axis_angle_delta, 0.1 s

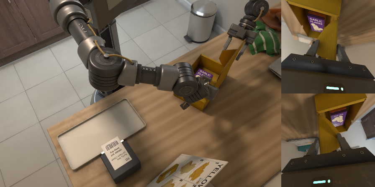R 635 -101 1034, -3 71 -71, -100 -2 2, 57. L 635 107 1036, 1 -71 -70, 100 2 0, 56. Base. Camera 789 -677 1825, -37 41 -83, 79 61 -5

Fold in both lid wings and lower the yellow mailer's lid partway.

right position: -0.1 -0.1 -0.1; rotation: 0.25 -0.97 -0.03 0.6; gripper: 5.7
left position: 0.5 -0.2 0.0; rotation: 0.76 -0.53 0.37 0.3; gripper: 5.2
base: 0.0 0.0 0.0
